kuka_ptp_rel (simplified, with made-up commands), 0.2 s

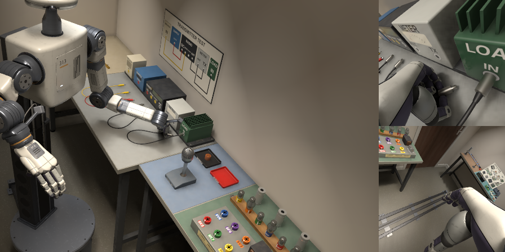R joints 3 65 36 117 72 -99 12, 422 -480 435, 0 0 -100, 100 0 0, 96, tips 15 -12 123, 21 106 124, 4 106 125, -13 107 122, -28 104 102. L joints -1 11 7 88 -29 -91 111, 409 459 -4, 18 12 -98, 40 -92 -4, 6, tips 17 -29 106, 19 -57 108, 6 -43 74, -10 -41 66, -22 -39 59. Torso joints 836. Base. Camera 1001 -1083 1270, -24 78 -58, 90 41 17

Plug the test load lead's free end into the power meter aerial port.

L: GRIP(0.0)
L: SET_thumb({thumb_x 1.0, thumb_y -12.7, thumb_z -5.0})
L: SET_index({index_x 1.6, index_y 7.5, index_z -5.7})
L: SET_middle({middle_x 0.0, middle_y 0.6, middle_z -1.9})
L: SET_ring({ring_x 0.0, ring_y 0.0, ring_z -1.1})
